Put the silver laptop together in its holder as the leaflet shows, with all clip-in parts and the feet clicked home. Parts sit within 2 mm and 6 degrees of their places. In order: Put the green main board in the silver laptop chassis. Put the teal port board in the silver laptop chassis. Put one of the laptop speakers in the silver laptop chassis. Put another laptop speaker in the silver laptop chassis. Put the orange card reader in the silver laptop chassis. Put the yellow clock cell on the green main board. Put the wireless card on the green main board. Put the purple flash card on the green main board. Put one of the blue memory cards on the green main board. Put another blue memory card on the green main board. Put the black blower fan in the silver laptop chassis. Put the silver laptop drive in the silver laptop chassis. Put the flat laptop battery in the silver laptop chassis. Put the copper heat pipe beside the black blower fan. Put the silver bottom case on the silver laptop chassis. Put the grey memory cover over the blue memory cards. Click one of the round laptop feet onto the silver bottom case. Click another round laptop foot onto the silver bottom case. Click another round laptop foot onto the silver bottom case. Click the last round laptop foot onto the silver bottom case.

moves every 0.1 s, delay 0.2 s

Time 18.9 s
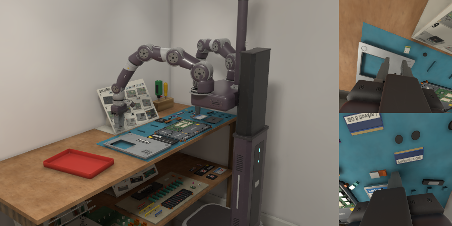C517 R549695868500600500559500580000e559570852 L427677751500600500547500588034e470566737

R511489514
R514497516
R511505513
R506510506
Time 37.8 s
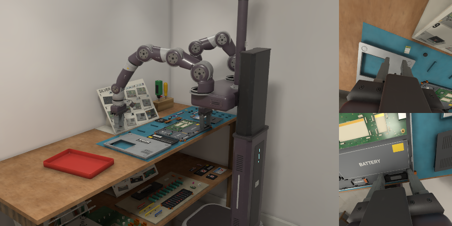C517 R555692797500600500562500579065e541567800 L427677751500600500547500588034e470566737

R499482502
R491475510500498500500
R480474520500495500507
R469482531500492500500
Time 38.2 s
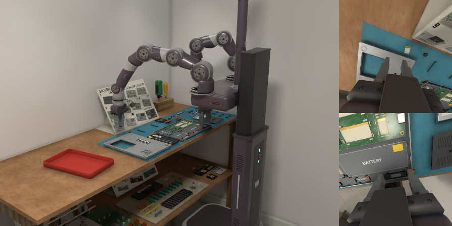C517 R555687797500600500561500579065e542563800 L427677751500600500547500588034e470566737

R461493538500491500500
R458499541500490500500
R457500541500490500500
R457499541500490500500e498508519 Le499501500
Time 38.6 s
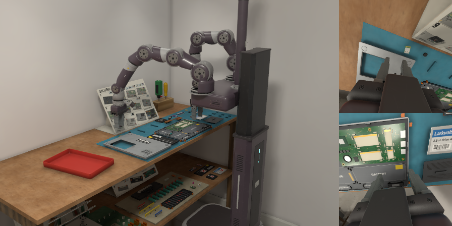C517 R541681811500600500552500585072e545555808 L427677751500600500547500588034e470566737

R457499541500490501500
R459499541501490501500
R459500541501490500500
R458500542500490500500
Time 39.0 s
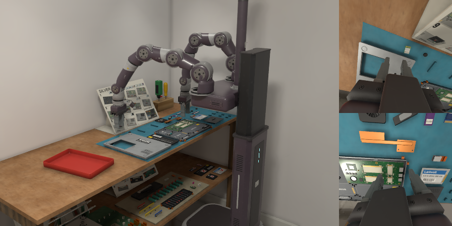C517 R523681828500600499539501592072e543557817 L427677751500600500547500588034e470566737

R458501541500491501500
R464502536501492501500
R470504529501493501500
R482507518501495501500
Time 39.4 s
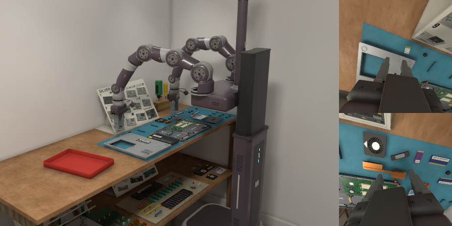C517 R505681844501600499526501596072e539565824 L426677751500600500547500588034e470566737

R493510507
R499508502
hold
hold
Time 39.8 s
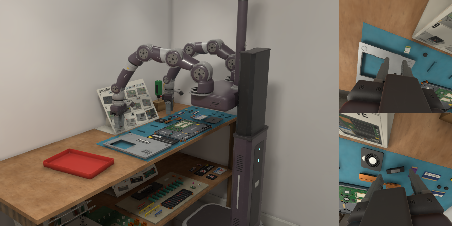C517 R498685851500600500520500598072e537573828 L427677751500600500547500588034e470565737

hold
R501505499500500500495
R501512499
R502516500
R501516500
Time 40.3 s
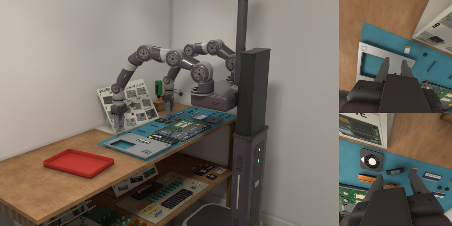C517 R498686851500600500520500598067e536575828 L427677751500600500547500588034e470566737

R501513500
R501510499
R502505500
hold
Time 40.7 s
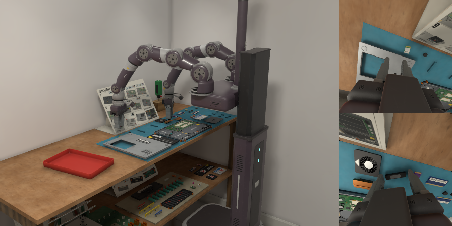C517 R498693851500600500520500598067e535581828 L427677751500600500547500588034e470566737

R501499500
hold
R501499500500500500487
hold
hold
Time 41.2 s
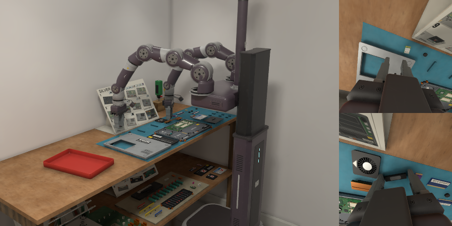C517 R498694851500600500520500598067e535582828 L427677751500600500547500588034e470566737

hold
R501497499500500500493
R501490499500500500504
R502481498
R504472487500502500500
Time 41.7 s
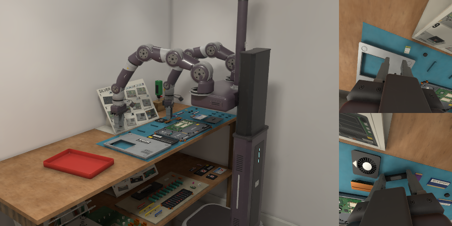C517 R498694851500600500520500598059e535582828 L427677751500600500547500588034e470566737

R507468473500504500500
R511476457500506500500
R514489446499507499500
R515497441499507499500
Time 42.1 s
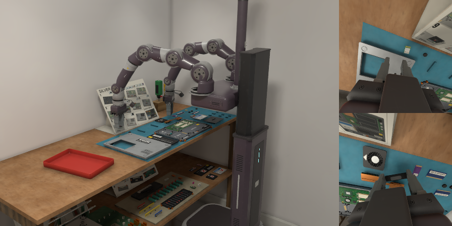C517 R499684846500600501523499597059e536571825 L427677751500600500547500588034e470566737

R515499441499507500500
R516499441500508500500
R516499442500508500500
R516500440499508500500
